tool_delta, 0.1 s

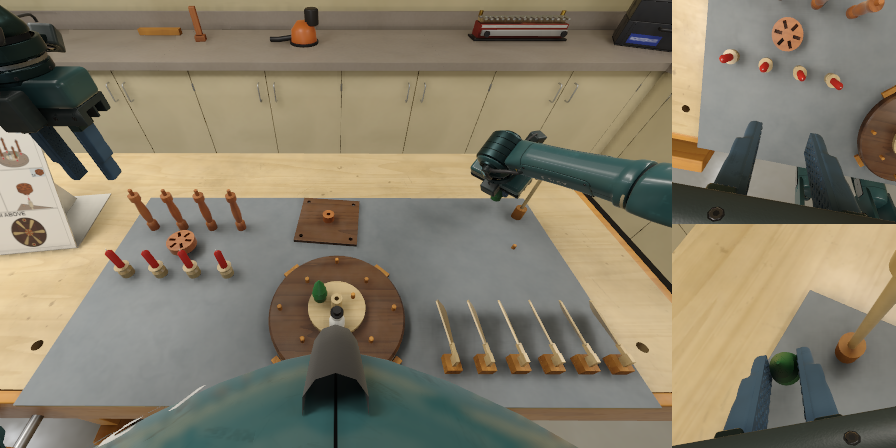R 401 452 538, 49 77 42, 65 0 -76, 23. L -327 230 316, 0 100 0, 100 0 0, 37. Base. Head 0 47. Camera 521, 0 73 68, 100 0 0

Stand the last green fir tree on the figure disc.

R482498464503500497477 L500500500
